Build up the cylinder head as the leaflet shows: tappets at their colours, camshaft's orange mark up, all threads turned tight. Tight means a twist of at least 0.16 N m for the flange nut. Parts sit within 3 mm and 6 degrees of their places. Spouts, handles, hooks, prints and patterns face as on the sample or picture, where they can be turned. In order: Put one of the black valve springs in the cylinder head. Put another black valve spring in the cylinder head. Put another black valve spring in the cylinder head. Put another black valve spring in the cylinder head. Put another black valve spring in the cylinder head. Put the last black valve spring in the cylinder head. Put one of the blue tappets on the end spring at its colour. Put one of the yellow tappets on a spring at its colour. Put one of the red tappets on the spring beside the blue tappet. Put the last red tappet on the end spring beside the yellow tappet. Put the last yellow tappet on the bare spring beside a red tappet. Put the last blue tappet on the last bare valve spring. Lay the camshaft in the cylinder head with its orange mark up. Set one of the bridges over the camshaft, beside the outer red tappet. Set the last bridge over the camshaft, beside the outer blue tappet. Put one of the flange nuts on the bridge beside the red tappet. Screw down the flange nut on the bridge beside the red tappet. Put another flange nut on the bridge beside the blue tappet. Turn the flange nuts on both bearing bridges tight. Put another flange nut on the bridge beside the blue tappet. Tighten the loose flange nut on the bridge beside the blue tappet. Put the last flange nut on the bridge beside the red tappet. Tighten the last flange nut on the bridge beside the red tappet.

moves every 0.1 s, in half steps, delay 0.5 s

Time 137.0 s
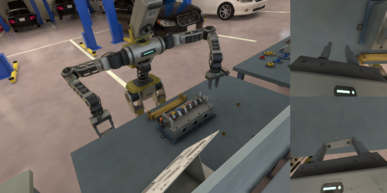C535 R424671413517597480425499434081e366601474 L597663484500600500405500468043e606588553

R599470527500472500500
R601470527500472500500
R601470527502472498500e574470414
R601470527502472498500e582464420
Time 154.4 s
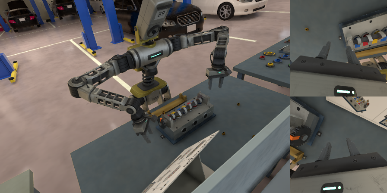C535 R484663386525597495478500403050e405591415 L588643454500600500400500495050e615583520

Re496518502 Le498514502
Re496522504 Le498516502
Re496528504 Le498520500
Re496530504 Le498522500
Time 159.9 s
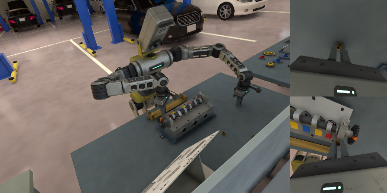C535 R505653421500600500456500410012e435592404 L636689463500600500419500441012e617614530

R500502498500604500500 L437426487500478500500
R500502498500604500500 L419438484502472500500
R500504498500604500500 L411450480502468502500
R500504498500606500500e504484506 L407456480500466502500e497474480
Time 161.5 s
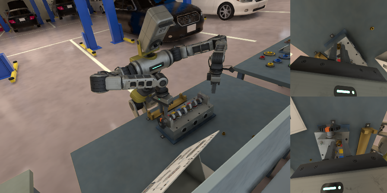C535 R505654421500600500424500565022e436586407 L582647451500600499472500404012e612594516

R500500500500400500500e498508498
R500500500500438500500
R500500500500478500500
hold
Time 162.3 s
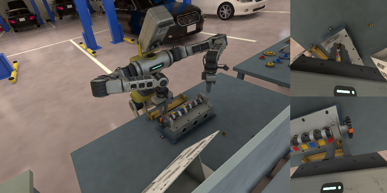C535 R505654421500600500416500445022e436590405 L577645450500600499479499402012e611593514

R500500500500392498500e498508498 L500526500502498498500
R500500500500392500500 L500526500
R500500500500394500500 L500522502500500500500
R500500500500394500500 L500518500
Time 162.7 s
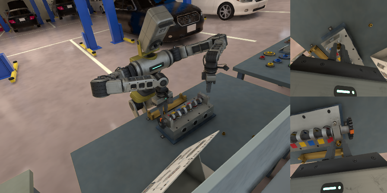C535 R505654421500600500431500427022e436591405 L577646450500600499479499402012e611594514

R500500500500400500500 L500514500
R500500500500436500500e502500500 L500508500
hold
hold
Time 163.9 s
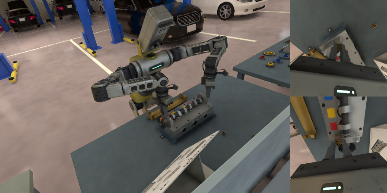C535 R505653421500600500575500434022e435596403 L577653450500600500468500405012e612597513

R502500498500392500500 L502506502500606500500
R502500498500394500500 L502506502502606500500
R500500500500398500500 L502506502502604500500
R500500500500416500500e500502500 L502506502500604498500
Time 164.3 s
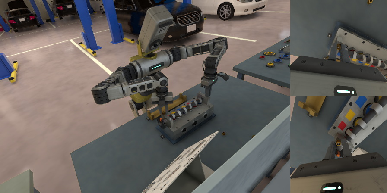C535 R505653421500600500598500518022e435599403 L577653450500600500411500454012e612599513

R502502500500438500500 L502506502500604498500
R502500500500466500500 L502506502502604500500e500504498
R500500500500492500478 L504506502502604500500
R500500500500522500500 L504506502502604498500
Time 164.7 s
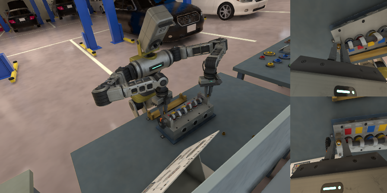C535 R505653421500600500564500577022e435601402 L576653450500600500402500520012e613600513

R500500500500548500500 L504506502502604498500
R500500498500574502500 L504506502502604498500
R500502498500596502500e502488502 L504506500500604498500e500504500
R500502498500606500500 L504506500500604500500
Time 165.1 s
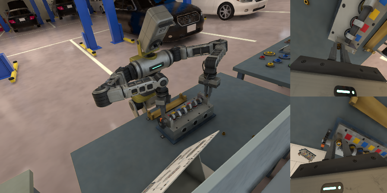C535 R505653421500600500530500595022e435601402 L576653450500600500444500583012e613602513

R500502498500608500500 L504506500500604498500
R500502498500608500500 L504506500500604498500
R500502498500608500500e500486504 L504506500500604498500
R500504498500606502500 L504506500500604498500
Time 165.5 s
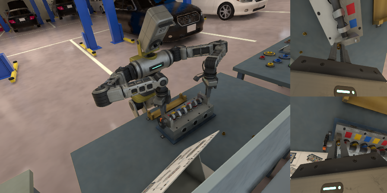C535 R505653421500600500566500575012e435600403 L576653450500600500518500598012e613603512

R500504498500606500500 L504506500502600498500e500504498
R500504498500608500500 L504506500502582500500
R500504498500608502500 L502506500500560500500
R500504498500608500500 L502506500500534498500
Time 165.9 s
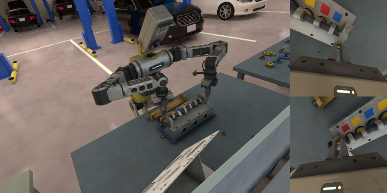C535 R505653421501600500600499504012e435598403 L576653450500600500581500558012e613605512

R500506498500600500500e500488504
R500506498500562500500
R500506498500522500500
hold
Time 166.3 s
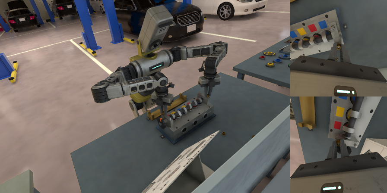C535 R505654421500600500572500430012e435596404 L576653450500600500600500496012e613606512

hold
L500500498500500500500
hold
hold
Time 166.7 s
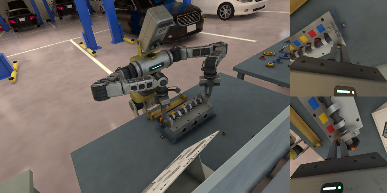C535 R505654421500600500522499402012e435594404 L577653450500600500599500486012e613606512

hold
R500506498500544500500 L502502500500478500510
R500506500500588500500 L502504500500452500500
R500506500500606500500 L502504498500424500500
R500506500502606500500e500486504 L500502498500404500500
R500506498502606500500 L500498500500396500500
R500506498500608500500 L500498500500394500500
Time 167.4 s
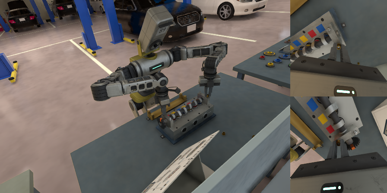C535 R505654421500600500518500402012e435594404 L577653450500600500599500488012e613606512

R500506498500608500500 L500500500500392500500e498488500
R500506500500608500500 L500500498500392500500
R500506500500608500500e500486504 L500500498500392500500
R500506498500606500500 L500500498500392500500
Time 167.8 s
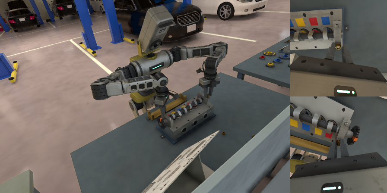C535 R505654421500600500443500418012e435591405 L577654450500600500588500547022e613606512

R500506498500606500500 L500500500500394500500
R500506498500604500500e502484506 L500500500500394500500
R500506498500586500500 L500500500500392500500
R500506498500562500500 L500500500498392500500e498488502
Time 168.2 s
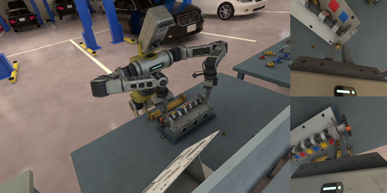C535 R505654421500600500400500495012e435589406 L577654450500600500517500599022e613604512

R500506498500532500500 L500500498498394500500
R500506498500506500510 L500500498500394500500
R500504498500478500500 L500500500500392500500
R500502500500454500500 L500500500500392500500
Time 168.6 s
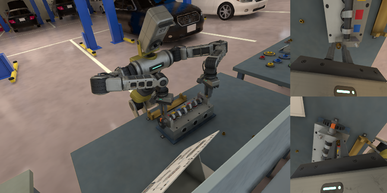C535 R505654421500600500419500558012e436585407 L577654450500600501449500586022e613603512

R500498502500426500500 L500500500500392500500e498488500
R500500502500404500500 L500502500500392500500
R500500500500394500500 L500500500500394500500
R500500500500392500500e498510496 L500500500500394500500
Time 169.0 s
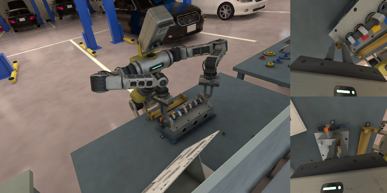C535 R505654421500600500430500572022e436585407 L577654450500600500403500523022e613601513

R500498500500392500500 L500500500500392500500
R500498500500394500500 L500500500500392500500
R500500500500394500500 L500500500500394500500e496486500
R500500500500392500500 L500500500500398500500
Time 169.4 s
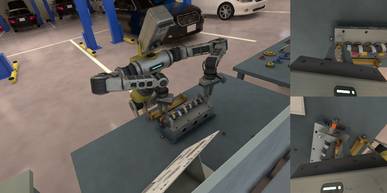C535 R505654421500600500402500520022e436588406 L577654450500600500416500446022e612599513

R500500500500392500500e500506498 L500500500500416500500
R500500500500394500500 L500500500500438500500
R502500500500394500500 L500502500500466500500
R500500500500392500500 L500502500500492500478
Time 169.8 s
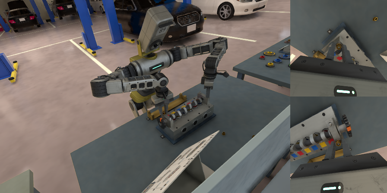C535 R505654421500600500418500443022e435591405 L577654450500600500481500402022e612597513

R500500500500392500500 L500500500500522500500
R500500500500392500500e500508498 L500500500500548500500
R500502500500394500500 L500500500500574500500
R500500500500394500500 L500500500500596500500
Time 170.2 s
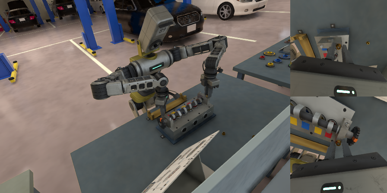C535 R505654421500600499484499401022e435593404 L577654450500600500536500407022e612596513

R500500500500392500500e500508498 L500500500500606500500
R500500500500392500500 L500500502500606500500
R500500500500394500500 L500502502500606500500
R500500500500394500500 L500502502502608500500e500504498
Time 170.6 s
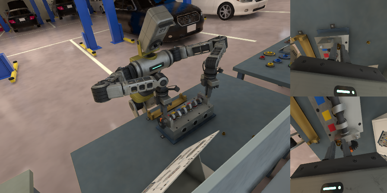C535 R505654421500600499568499427022e435596404 L577654450500600500506500400012e612597513

R500500500500392500500e502506500 L500502502502608500500
R500500500500392500500 L500502502500608500500
R500500500500392500500 L500502504500608500500
R500500500500396500500 L502504504502606498500
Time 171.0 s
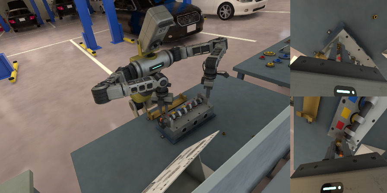C535 R505654421501600500599499488022e435598403 L577654450500600500441500420012e613599513

R500500500498416500500e502500500 L502504504502606498500
R500500502498440500500 L502504504500608500500
R500500502500468500500 L502504504500608500500e500504500
R502500500500492500478 L502502502502606498500
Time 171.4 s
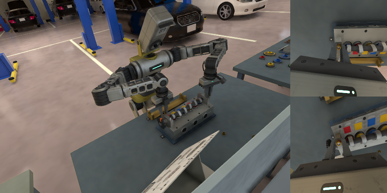C535 R505654421501600500577499564022e435601403 L577654450500600500401500488012e613601513

R502500500500520500500 L504502502502606498500
R500500500500546502500 L504502502500608500500
R500500500500576500500 L504502502500608500500
R500500500500598500500 L504500502500606498500e500500500
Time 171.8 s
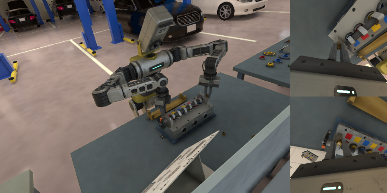C535 R505654421501600500532500595022e435601402 L576654450500600500422500563012e613603513

R500500500500606500500 L504500502500606498500
R500500500500606500500e498488502 L504500500500608498500
R500500500502606500500 L504500500500608498500
R500500500500608500500 L504500500500606498500
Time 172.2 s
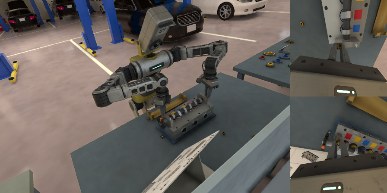C535 R505654421500600500552500586012e435601403 L576654450500600500492500600012e613604512

R500500500500608500500e498490502 L504500500500606498500
R500500500502608500500 L504500500500604498500
R500500500502608500500e500486504 L504500498500586498500e500498498
R500500500500606500500 L502500498500560498500
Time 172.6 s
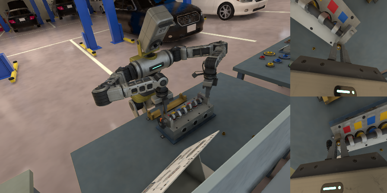C535 R505654421500600500597500524012e435599403 L576654450500600500566500575012e613605512

R500500500500606500500 L502500498500532498500
R500500500500600500500
R500500500500564500500
hold
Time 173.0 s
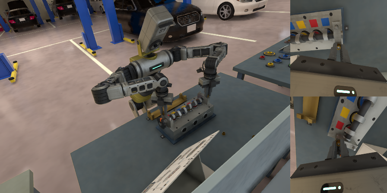C535 R505654421500600500584500446012e435596403 L576654450500600500600500507012e613607512

hold
hold
R500500500500544500500e498492502 L502500498500476498510
R500500500500590500500 L502500498500450498500
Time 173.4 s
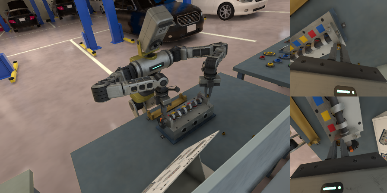C535 R505654421500600500526500403012e435595404 L577654450500600500599500486012e613606512

R500500500500606500500e498484504 L500500500500424500500
R500500498500606500500 L500500500498404500500
R500500498500606500500 L500500500498394500500
R500500498500608500500 L500500500500394500500e500488504
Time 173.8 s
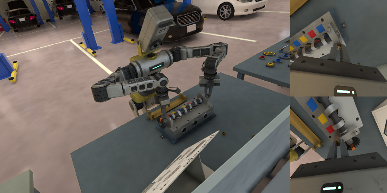C535 R505654421500600500518500402012e435594404 L577654450500600501599500488012e613606512

R500500500500608500500e502482506 L500500500500394500500
R500500500500608500500 L500500500500392500500
R500500500500608500500 L500500500500392500500
R500500500500606500500 L500500500500392500500
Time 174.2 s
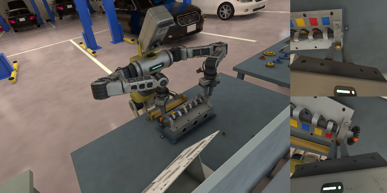C535 R505654421500600500435500424012e435592405 L577654450500600500583500556022e613606512

R500500498500606500500e500484506 L500500500500394500500
R500500498500604500500 L500500500500394500500
R500500498500586500500 L500500500500392500500
R500500500500562500500 L500500498500392500500e500488504
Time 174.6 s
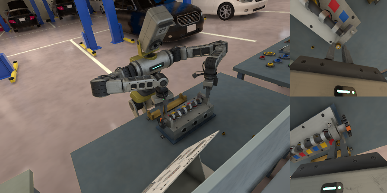C535 R505654421500600500400500495012e436589406 L577654450500600500517500599022e613604512

R500500500500532500500 L500500498498392500500
R500500500500506500510 L498500500498394498500
R500500498500480500500 L500500500500394500500
R500500500500454500500 L500500500500392500500
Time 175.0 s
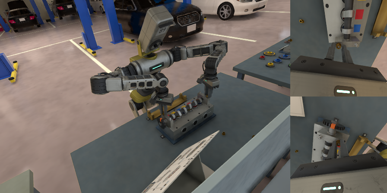C535 R505654421500600500418500558012e436586407 L577654450500600501449500586022e613603512

R500500500500426500500 L500500500500392500500e498488500
R500500500500404500500 L500500500500394500500
R500500500500394500500e498510496 L500500500500394500500
R500500500500392500500 L500500500500392500500
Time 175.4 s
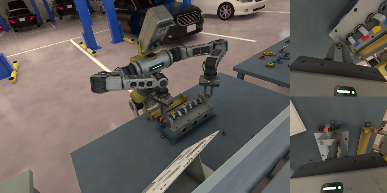C535 R505654421500600500430500571022e436586407 L577654450501600500403501523022e613601513

R500500500500394498500 L500500500500392500500
R500502500500394500500 L500500500500392500500
R500500500500392500500e500510498 L498500500500394500500e498486500
R500500500500392500500 L500500500500398500500
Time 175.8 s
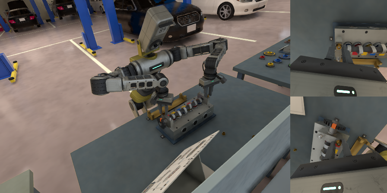C535 R505654421500600500402500520022e436588406 L577654450500600500416500446022e612599513

R500498500500394500500 L500500500500416500500
R500500500500394500500 L500500500500438500500
R500500500500392498500e498510498 L500500500500466500500
R500502500500392500500 L500500500500492500478
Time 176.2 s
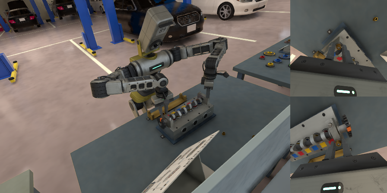C535 R505654421500600500418500443022e436591405 L577654450500600500481500402022e612598513

R500500500500392500500 L500500500500522500500
R500500500500392500500e500508498 L500500500500548500500
R500500500500394500500 L500500500500574500500
R500500500500394500500 L500500500500596500500
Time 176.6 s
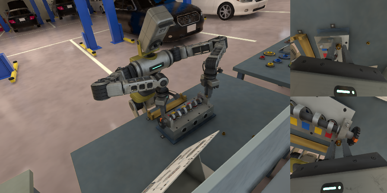C535 R505654421500600500484500401022e435594404 L577654450500600500536500407022e612596513

R500500500500392500500 L500500500500606500500e500504498
R500500500500392500500 L500500502500606500500
R500500500500394500500e500502500 L500500502500606500500
R500500500500394500500 L500500502500608500500
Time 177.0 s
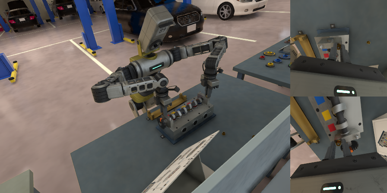C535 R505654421500600500560500420022e435596403 L577654450500600500514500401012e612597513

R500500500500392500500 L500500502500608500500
R500500502500392500500 L500500502502608500500
R500500500500394500500 L500500502502606500500e500502498
R500500500500396500500 L502500502500606500500
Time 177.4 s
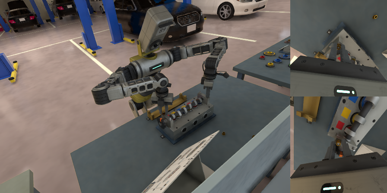C535 R505654421500600500599500488022e435598403 L577654450500600500440500420012e612599513

R500500500500414500500e500502500 L502500502500608500500
R500500502500440500500 L502500502500608498500
R500500502500468500500 L502500502500608498500
R500500500500492500478 L502500502502606500500
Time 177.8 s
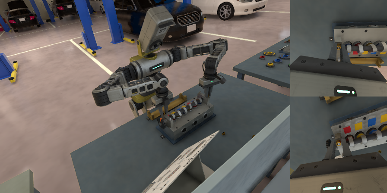C535 R505654421500600500577500563022e435601403 L577654450500600500401500488012e613601513

R500500500500520500500 L502500502502606500500e500502498
R500500500500548500500 L504500502500608498500
R500500498500576500500 L504500502500608498500
R500500498500596500500 L504500502502606498500
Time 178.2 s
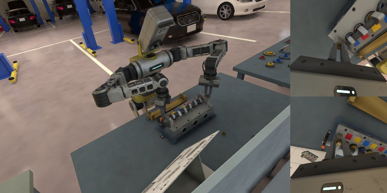C535 R505654421500600500532500595022e435601402 L576654450500600500422500563012e613603512

R500500498500606500500e498490502 L504500502502606498500
R500500498500608500500 L504500500500608500500
R500500498500608502500 L504500500500608500500e500502500
R500500498500608502500 L504500500500606498500
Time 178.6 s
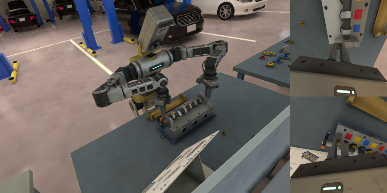C535 R505654421500600500552500585012e435601402 L576654450500600500492500600012e613604512

R500500498500610500500e500486504 L504500500500606498500
R500500498500610500500 L502500500500604498500
R500500498500608500500 L502500500500584498500
R500500498500608500500e498490502 L502500500500560498500
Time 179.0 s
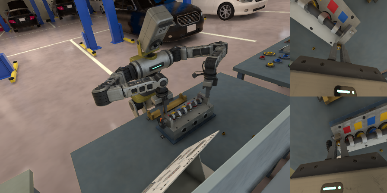C535 R505654421501600500597499524012e435599403 L576654450500600500566500575012e613605512

R500500498500608500500 L502500500500534498500
R500500498500600500500
R500500498500564500500e500492502
R500500498500524500500
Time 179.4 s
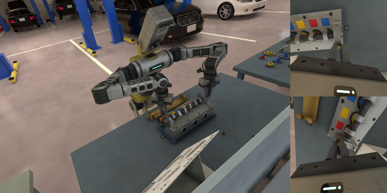C535 R505654421500600500585500447012e435597403 L576654450500600500600500507012e613607512

hold
hold
R500500498500546500500 L502500500500476500510
R500500498500590500500e500488504 L502500500500450500500
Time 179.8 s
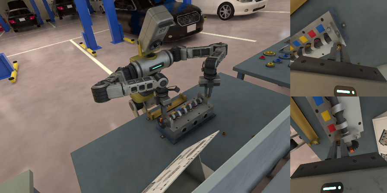C535 R505654421500600500527500404012e435595404 L577654450500600500599500486012e613607512

R500500500500606500500 L500500500500424498500e500490502
R500500500500608500500 L500500498500404498500
R500500500500608500500 L500500498500396500500
R500500500500606500500 L500500500500394500500
